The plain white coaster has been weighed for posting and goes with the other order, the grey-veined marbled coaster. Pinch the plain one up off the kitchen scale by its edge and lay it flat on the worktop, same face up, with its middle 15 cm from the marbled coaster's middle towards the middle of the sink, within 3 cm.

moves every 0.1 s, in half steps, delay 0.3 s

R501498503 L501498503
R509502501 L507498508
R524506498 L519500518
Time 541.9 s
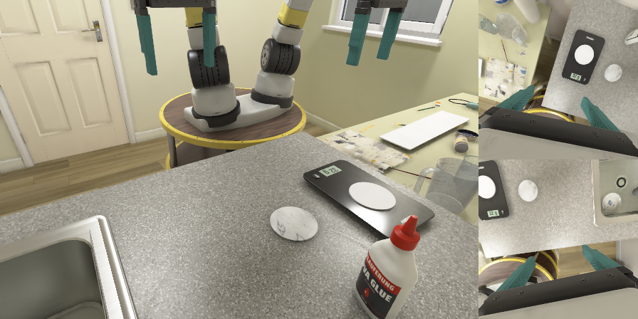C532 R471537385500600500420500439110e460458472 L571536409500600500420500440110e555462496

R545512494 L532500525
R564520489 L539498532
R578526485 L544498535
R588530484 L544500535
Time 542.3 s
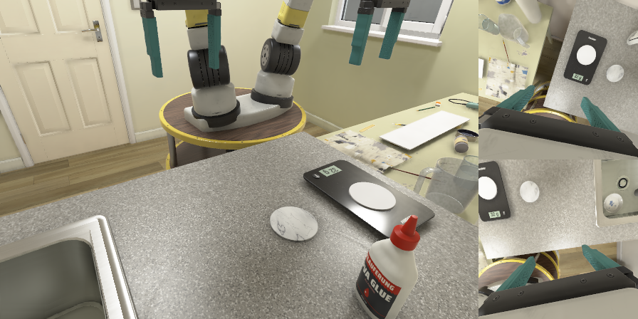C532 R477538384500600500420500439110e461458470 L575536412500600500420500440110e556461498

R593534483 L539500532
R595536484 L533498526
R593536483 L521498519
R592538482 L508498509
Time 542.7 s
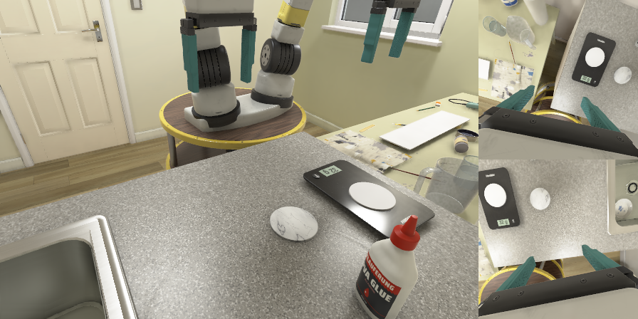C532 R495545380499600500420500440110e464458460 L584536419500600500420500440110e557461503

R591540483
R591540483
R591540483
R589542482
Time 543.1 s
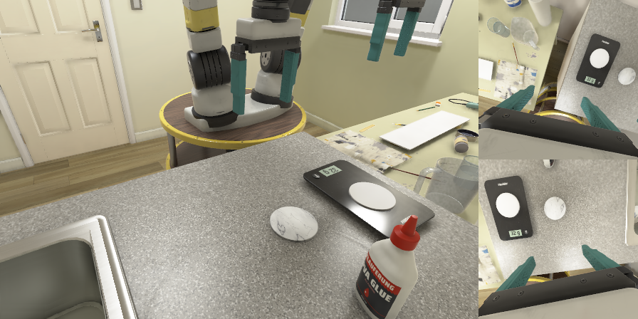C532 R516554377499600501420500440110e470460447 L587536421500600500420500440110e557460504

R589544482
R588546484
R587548486
R586548483
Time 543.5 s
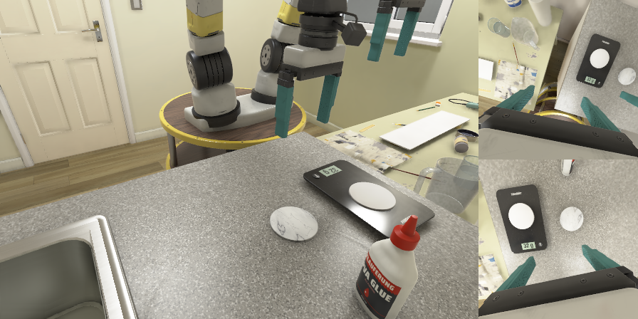C532 R536564373499600501420500440110e480465433 L587536421500600500420500440110e557460504

R584550482
R583554484
R573554487
R562548490
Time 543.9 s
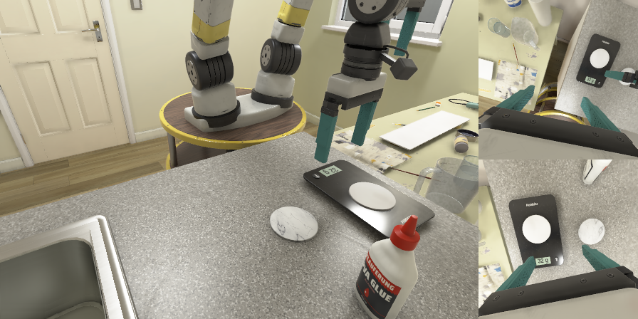C532 R556575369499600501420500440110e493473421 L587536421500600500420500440110e557460504

R546538492
R531530495
R517520498
R508510498
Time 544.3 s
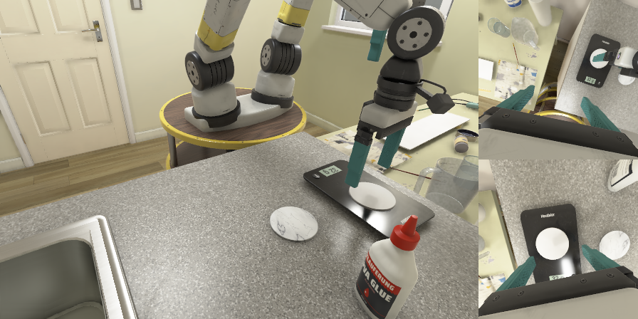C532 R570586367499600501420500440110e504482414 L587536421500600500420500440110e557460504

R503504499
hold
hold
R498498503
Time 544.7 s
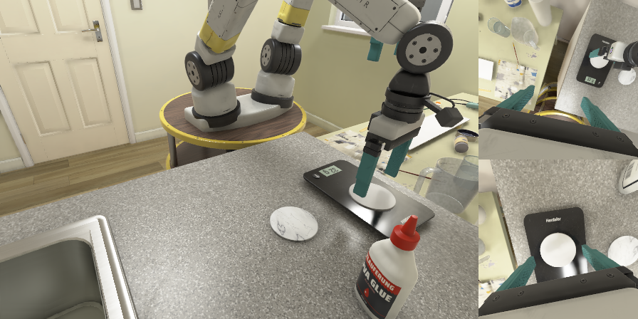C532 R573589366500600500420500440110e507484412 L587536422500600500420500440110e557460504

hold
hold
L498498503
hold
L498498503
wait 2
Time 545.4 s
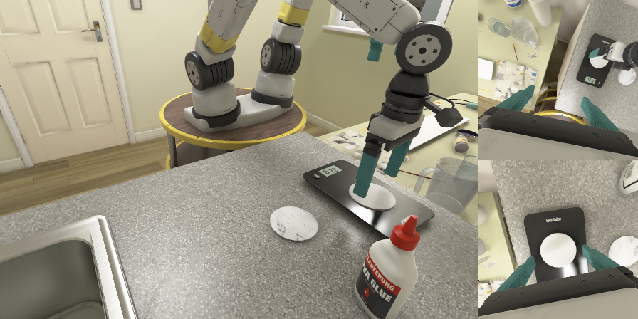C532 R573589366500600500420500440110e507484412 L587535422500600500420500440110e557460505

R499512502
R499526502
R499530502
R500526500
R497522501
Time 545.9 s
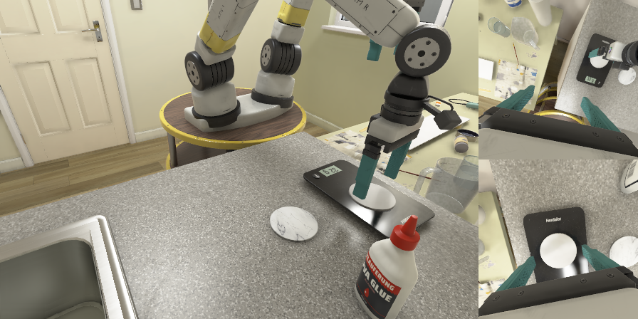C532 R573592366500600500420500439110e507485412 L587535422500600500420500440110e557460505

R497514501
hold
R499500502
R499500502500500500460
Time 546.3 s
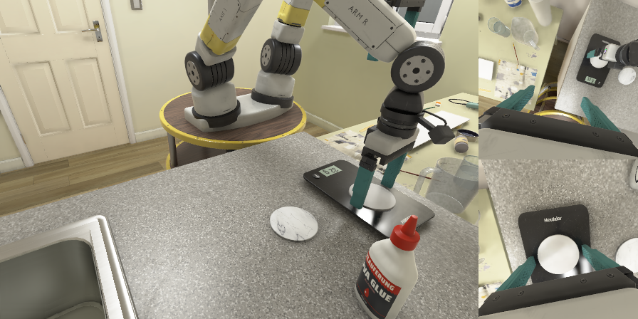C532 R573597366500600500420500439110e509487410 L587535422500600500420500440110e557460505

R499498502500500500460
R499498502500500500460
hold
R499498502500500500460
R499498502500500500490
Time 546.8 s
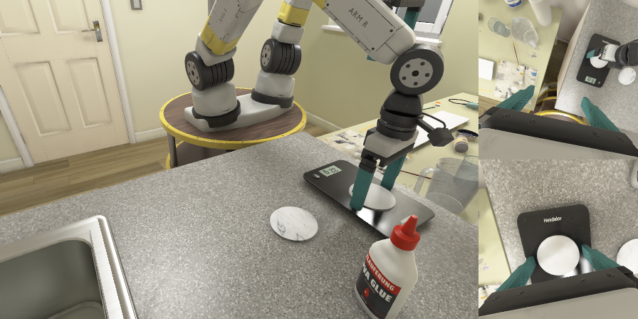C532 R573597366500600500420500440104e509487410 L587535422500600500420500440110e557460505

R499496502498500499490
R499488502498500499490
R496476502500500500500
R493466500
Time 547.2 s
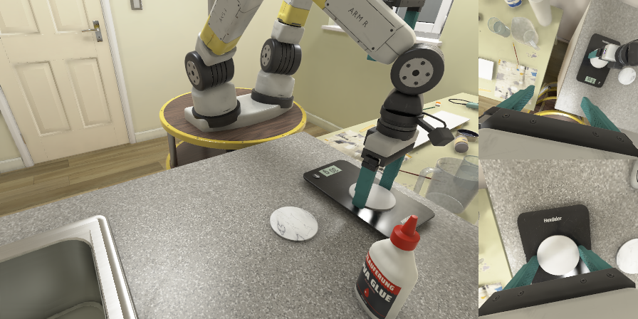C532 R573597366500600500420500440093e509487410 L587535422500600500420500440110e557460505

R489462496
R489470496
R492482498
hold
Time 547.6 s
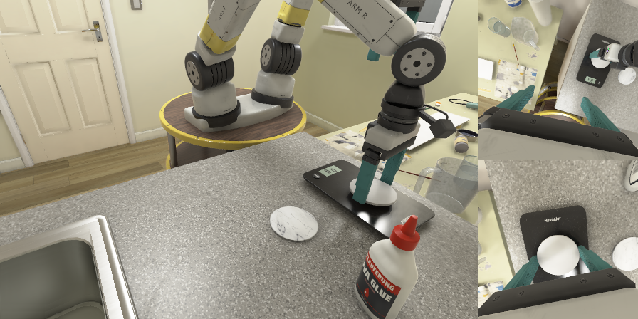C532 R572592366500600500420500439093e506484412 L587535422500600500420500440110e557460505

R497498501
hold
hold
hold
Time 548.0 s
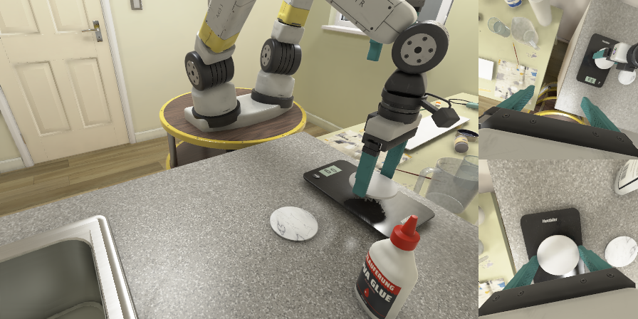C532 R570589365500600500420500440093e505483412 L587535422500600500420500440110e557460505

hold
R498498503
R498496503
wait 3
R484498495
R468496488e480500491
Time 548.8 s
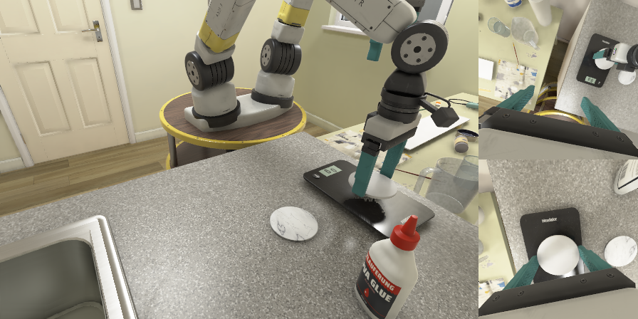C532 R570588365500600500420500440093e505483413 L587535422500600500420500440110e557460505

R446494478
R429494468
R416494461
R409494458
R404496458
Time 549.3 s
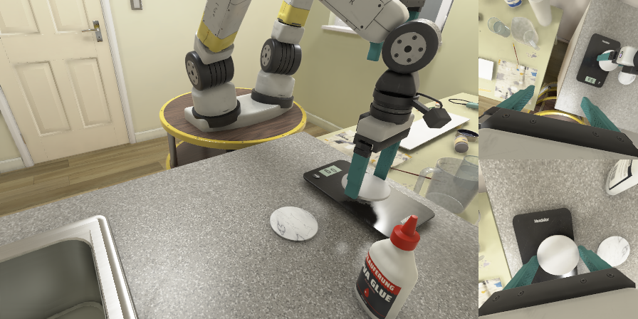C532 R562588361500600500420500439093e498482412 L587535422500600500420500440110e557460505

R405498456
R407500457
R407502457
R405504456
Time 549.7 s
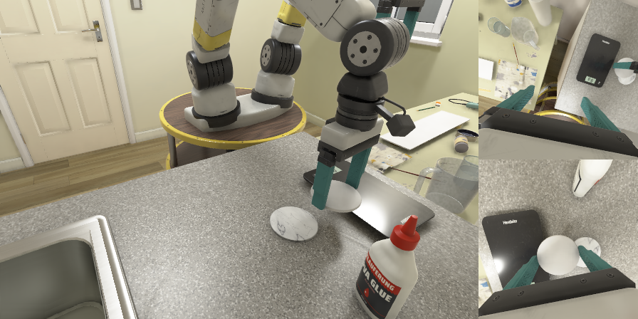C532 R542587351500600500420500439093e488480410 L587535422500600500420500440110e557460505

R405506456
R407510457
R409516458
R417522463
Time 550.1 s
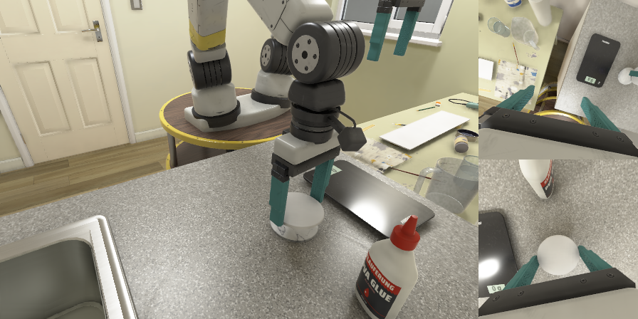C532 R524588342500600500420500439093e482481409 L587535422500600500420500440110e557460505

R430528469e469526473
R450534478
R469538486
R485532494
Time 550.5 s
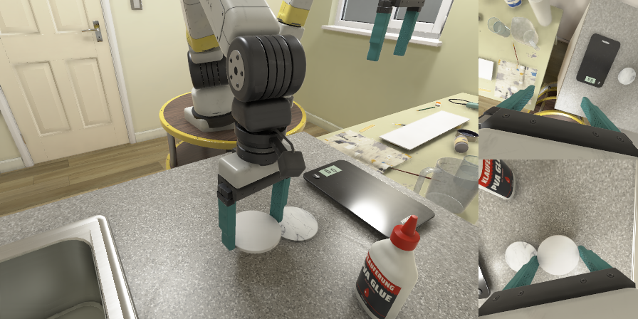C532 R503592331500600500420501439093e472485403 L587535422500600500420500440110e557460505

R495524501
R498512503
R501504503
hold
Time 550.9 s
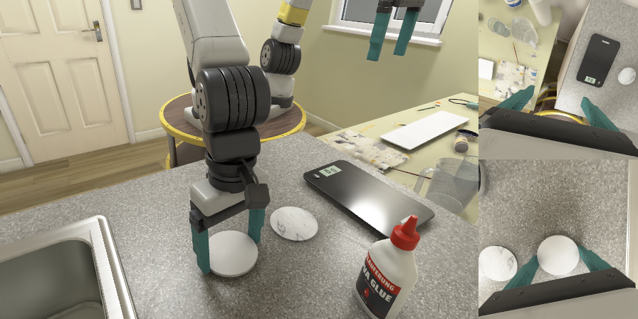C532 R497600327500600500420500440093e471489400 L587535422500600500420500440110e557460505

R501500503
hold
hold
R501500503500500500517
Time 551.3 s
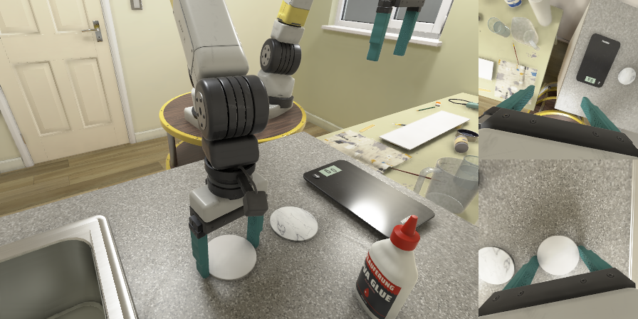C532 R497602327500600500420500440093e471489399 L587535422500600500420500440110e557460505

hold
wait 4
R501490503
R501474503
R499454502
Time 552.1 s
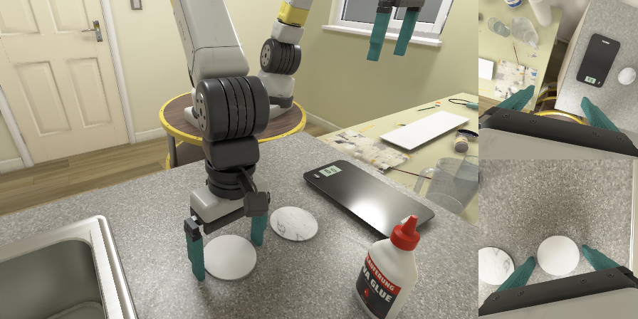C532 R497602327500600500420500440110e471489399 L587535422500600500420500440110e557460505

R499434502
R501426503
R501428503
R501444503
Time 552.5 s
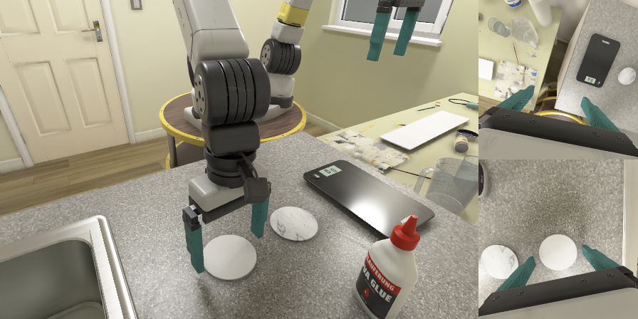C532 R496593327500600500420500440110e470486403 L586535422500600500420500440110e557460505

R501460503
R501476503
hold
hold
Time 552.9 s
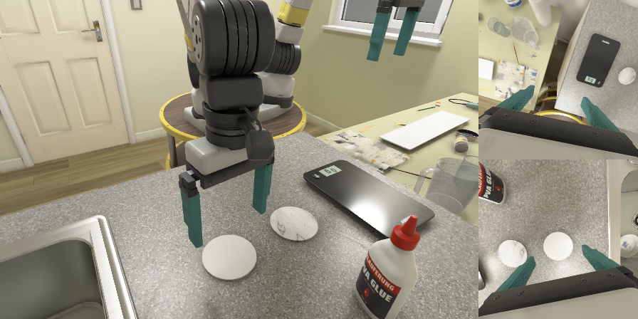C532 R497581327500600500420500439110e470482406 L587535422500600500420500440110e557460505

hold
hold
hold
hold
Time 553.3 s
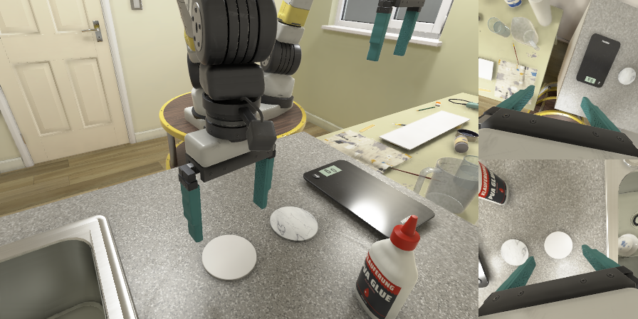C532 R497579327500600500420500439110e471482407 L587535422500600500420500440110e557460505

hold
hold
hold
hold
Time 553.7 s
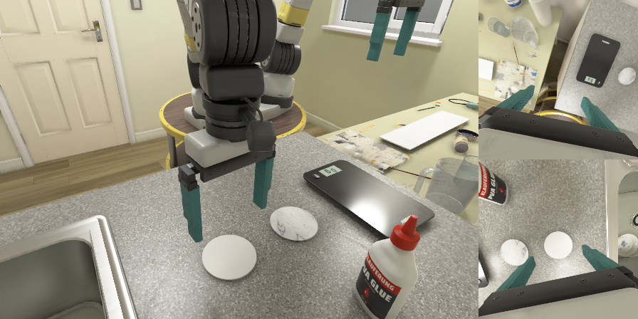C532 R497580327500600500420500440110e471482407 L587535422500600500420500440110e557460505

hold
hold
hold
hold
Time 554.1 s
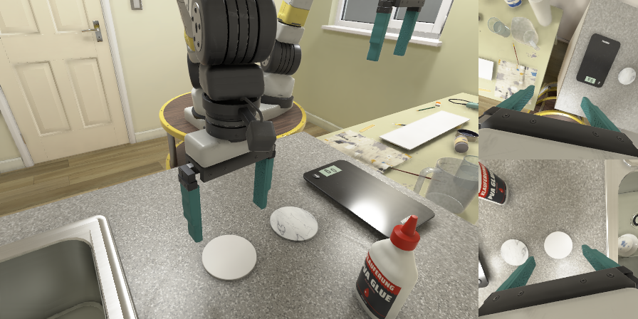C532 R497580327500600500420500440110e471482407 L587535422500600500420500440110e557460505

done
